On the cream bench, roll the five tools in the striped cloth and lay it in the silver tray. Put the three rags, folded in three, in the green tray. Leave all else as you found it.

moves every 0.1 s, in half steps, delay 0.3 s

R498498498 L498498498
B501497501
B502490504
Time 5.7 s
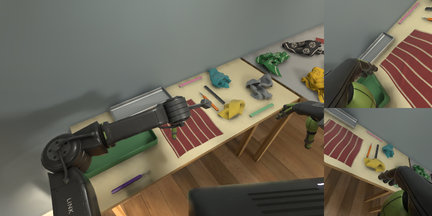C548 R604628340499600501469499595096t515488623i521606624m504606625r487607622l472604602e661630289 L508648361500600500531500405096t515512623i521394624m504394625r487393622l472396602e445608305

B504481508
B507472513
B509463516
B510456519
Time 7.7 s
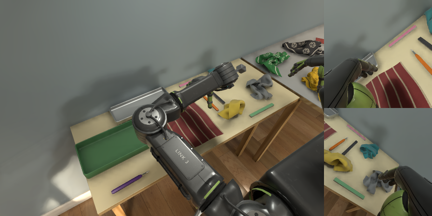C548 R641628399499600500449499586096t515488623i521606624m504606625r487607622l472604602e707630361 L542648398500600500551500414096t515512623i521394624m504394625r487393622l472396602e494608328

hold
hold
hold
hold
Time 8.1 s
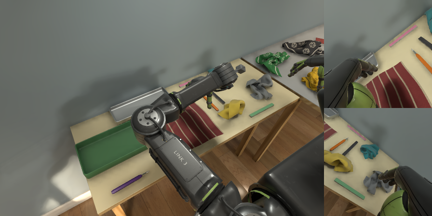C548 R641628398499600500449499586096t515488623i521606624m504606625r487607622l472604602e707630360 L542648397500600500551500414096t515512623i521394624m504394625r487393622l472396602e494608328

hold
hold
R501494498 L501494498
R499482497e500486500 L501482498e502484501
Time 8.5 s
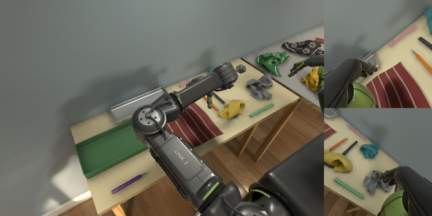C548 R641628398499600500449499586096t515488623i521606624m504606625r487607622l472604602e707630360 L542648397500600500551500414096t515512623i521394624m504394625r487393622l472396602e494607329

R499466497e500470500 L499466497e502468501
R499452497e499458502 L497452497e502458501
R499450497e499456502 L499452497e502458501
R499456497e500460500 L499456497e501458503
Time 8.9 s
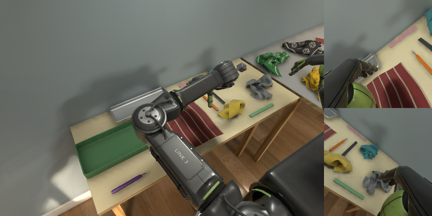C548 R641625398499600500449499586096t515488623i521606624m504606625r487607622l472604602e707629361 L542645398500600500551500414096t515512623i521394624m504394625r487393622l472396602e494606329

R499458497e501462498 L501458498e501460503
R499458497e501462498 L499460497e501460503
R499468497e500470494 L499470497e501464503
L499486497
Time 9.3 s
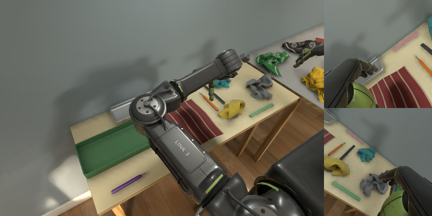C548 R641615398499600500449499586096t515488623i521606624m504606625r487607622l472604602e707619361 L542635397500600500551500414096t515512623i521394624m504394625r487393622l472396602e494597329

R499496496
hold
hold
hold
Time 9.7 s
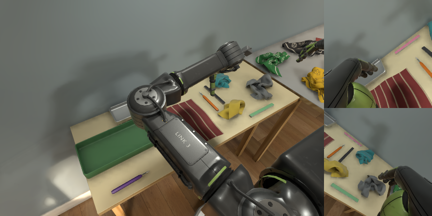C548 R641610399499600500449499586096t515488623i521606624m504606625r487607622l472604602e707612360 L542630398500600500551500414096t515512623i521394624m504394625r487393622l472396602e494590329

hold
Ri499500500m500493500r500499500
Ri497500500m500467494r500480501l501492504
Ri495500500m501445473r501448487l503463506
Ri495500500m502449457r502437457l507439486
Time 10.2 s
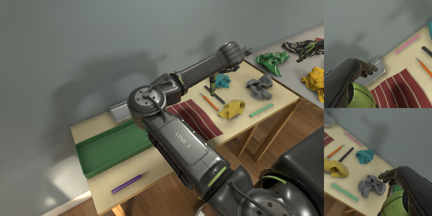C548 R641610398499600500449499586096t515488623i521606624m504606625r487607622l472604602e707613360 L542630398500600500551500414096t515512623i521394624m504394625r487393622l472396602e494590329

Rm502472461r502458447l506447460
Rm501492478r502486461l505474456
Rm500497492r501499487
Rm500500495r500500498
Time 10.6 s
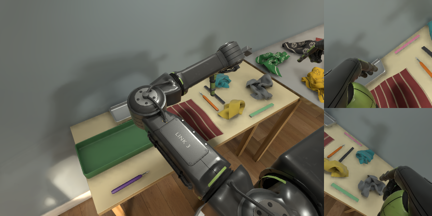C548 R641610398499600500449499586073t515488623i516605624m505547591r489544594l476551600e707613360 L542630398500600500551500414096t515512623i521394624m504394625r487393622l472396602e494590329

Rr500500498
Rl500500498
Li498500500m500512501r500507501l500501500
Rr500500499l500500498 Li496500500m500543488r500533498l502518507
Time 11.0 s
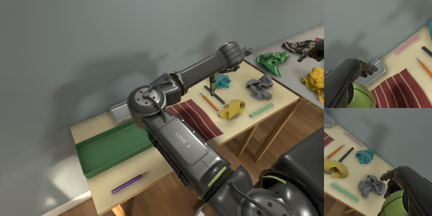C548 R641610398499600500449499586071t515488623i515605624m506543577r490539569l479539564e707613360 L542630398500600500551500414096t515512623i521394624m504394625r487393622l472396602e494590329

Rr500501499l500500498 Li495500500m501558464r502561474l505549500
Lm502544455r502555453l507562474
Li498500500m502519466r504530452l505543455
Lr502507473l503515462
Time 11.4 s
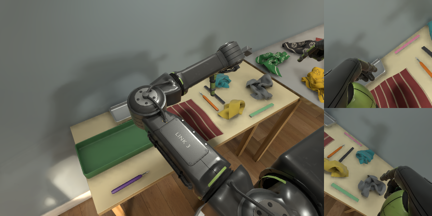C548 R641610398499600500449499586072t515488623i515605624m506544575r490540567l479539561e707613360 L542630398500600500551500414087t515512623i518395624m504425620r487416622l473407607e494590329

Lm500502493l501500480
Lm500501495r500500495
R499498497t500503501i500494501 Lt500497501i500503501l501500496
R496502499t500512501i500483498 L493498489t500488501i500511501
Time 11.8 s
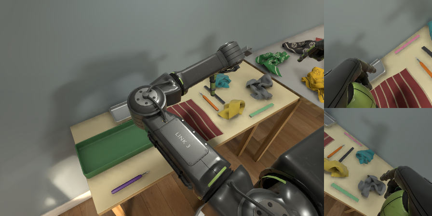C548 R641610398499600500449499586072t515488623i515605624m506544575r490540566l479539560e707613360 L542630398500600500551500414072t515512623i516395624m506456579r490460571l478461565e494590329

R495508503i500484497 L485500481t500489501i500511501l500500499
R491514503t500511500i500485489 L474502469t500489500i500513496
R487522507t500509496i501487485 L465504459t500491496i500513489
R485530508t500511490i501489488 L457506449t500489489i500514483
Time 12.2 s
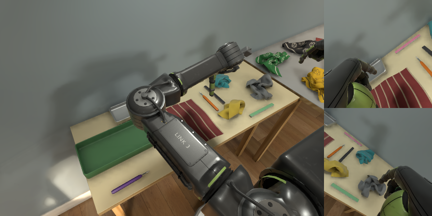C548 R641611399499600500449499586058t515495625i515592624m506544575r490540566l479539560e707613360 L541630396500600500551500414060t515505625i516403625m506457574r490460567l479461560e493590328

R484534512t500512483i501490493 L449510442t501488483i501511487
R484536512500502500500t501510486i501492499 L446514439t501490486i501510493
R484538512t501510492i501495500 L446516437t501488492i501509499
R484540512t501508498i500499500 L446516437t501489497i501505499
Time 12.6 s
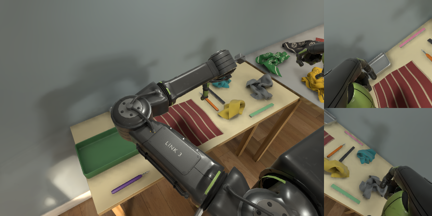C548 R638617401499600500449500586035t516510618i516576608m506544575r490540566l479539560e707614359 L533632387500600501551501414036t516490618i516421611m506457574r490460567l479461560e486591321

R484540510t500506498i501493497m500500498r500500498l500500498 L448516440t500496499i500502499r500499499
R484538510t500502500i500499500m500500499r499500500l500500499 L447518441498500499500t500497498i501507497m500500498r500499498l500500499
R486538510t500501500r500500501 L447522441t500501500i500502501m500499500r500500499l500500501
R486540510t500501499i500500501r500500501 L447522441t500498500i500500501m500500501l500500501
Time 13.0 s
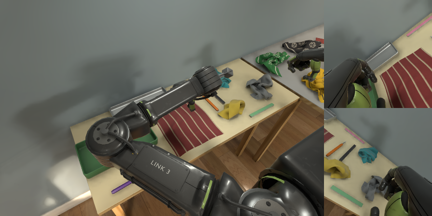C548 R635625404500600500450500586021t517520607i517570608m506544575r490540566l479539560e708616358 L523635376500600501551501414020t517478607i517430608m506457574r490460567l479461560e475594306

R487540508t501502500i500501500m500500501e504494493 L447522441t500494499i500504499m500500499r500500499l500500499
R487540507e501492496 L448524444t500498500i500499500m500500501r500500501l500500499
R487540508501502498500t500501500 L448524444r500500501
R487540508 L450526446t500502501m500500501r500500501l500500501
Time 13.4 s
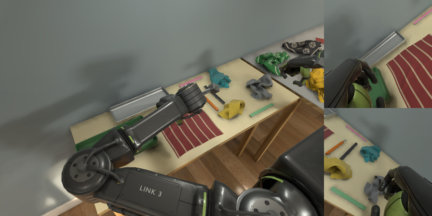C548 R632636407500600500450500586017t517524606i517568608m506544574r490540566l478539559e708617357 L510640362500600500551500414016t517475606i517433608m506457574r490460566l479461560e468597289

R489540507 L450526446
R489540507 L450528446
R489540507 L449532448
R489542507 L449536448
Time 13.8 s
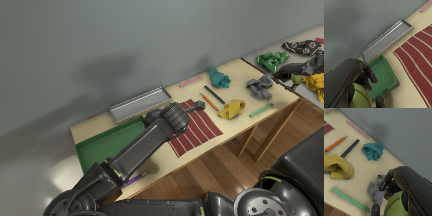C548 R629645409501600500450501587016t517525606i517569608m506544574r490540566l478539559e709615357 L499646350500600500551500414015t517474606i517432607m506457574r490460566l478461559e465600269

R492542506 L451538449500498500500
R492542506 L450540451
R492542506 L450542451500498500500
R492542506 L452544451
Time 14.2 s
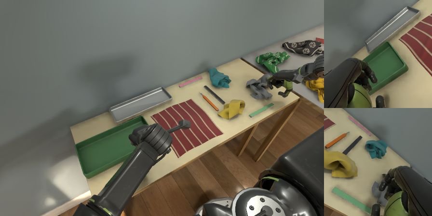C548 R627655410501600500450501587016t517525606i517569608m506544574r490540566l478539559e708614358 L488654338500600500551500414015t517474606i517432607m506457574r490460566l478461560e467601249

R492542506 L454546454
R494538505 L458542460500498500500
R497532503 L465536466
R497524503 L473528473
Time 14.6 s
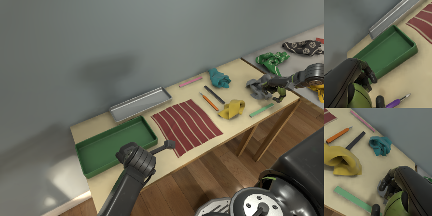C548 R625664411501600500450501586016t517525606i517569608m506544574r490540566l478539559e708611360 L477664328500600500552500415015t517474606i517432607m506457574r490460566l478461560e472600235

R497516501 L481518481
R500510500 L490510491
hold
hold
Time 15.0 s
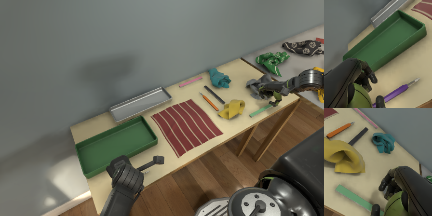C548 R624671412501600500450501586016t517525606i517569608m506544574r490540566l478539559e707607364 L470671321500600500553500415015t517474606i517432607m506457574r490460566l478461560e476598228

L500498500
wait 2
R497498501
L499496502
R499498502502502501500
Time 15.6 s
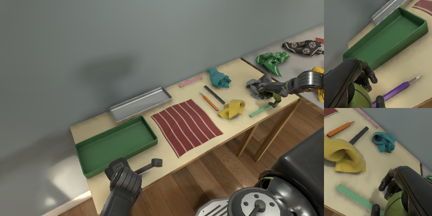C548 R624672412501600500450500586016t517525606i517569608m506544574r490540566l478539559e706606364 L469672320500600500553500415015t517474606i517432607m506457574r490460566l478461560e476598227

R500498500
hold
hold
R502502501 L500504500
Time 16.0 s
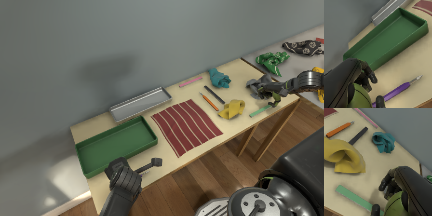C548 R624672412500600500450500587016t517525606i517569608m506544574r490540566l478539559e706605365 L469672320500600500553500415015t517474606i517432607m506457574r490460566l478461560e476598227

R503508499 L500508500
R503512499497500501500 L500512500
R504516499 L499516502500498500500
R504522499e496490507 L499522502
R502526501e490470518 L500526500
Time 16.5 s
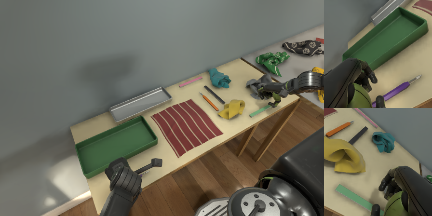C548 R624673412500600501450500587016t517525606i517569608m506544574r490540566l478539559e706606364 L469673320500600500553500415015t517474606i517432607m506457574r490460566l478461560e476598227

R501526503502500501500e482450532 L500528500
R499524502e477442541 L498526499
R498522499 L498522499
R498518499 L500518500
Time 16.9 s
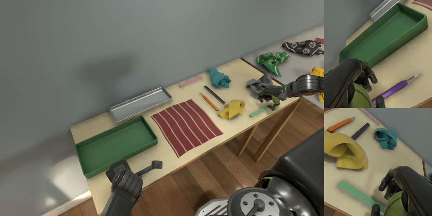C548 R625677412500600499450501587016t517525606i517569608m506544574r490540566l478539559e705603366 L469677320500600500554500416015t517474606i517432607m506457574r490460566l478461560e475599229

R500514500 L502512501
R501510498 L501508498
L501504498
R500500500
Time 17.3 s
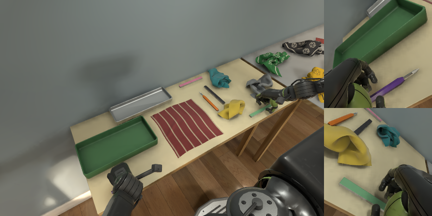C548 R625683412500600500450500587016t517525606i517569608m506544574r490540566l478539559e700594373 L469683320500600500554500416015t517474606i517432607m506457574r490460566l478461560e474601231

hold
hold
R500498500
hold
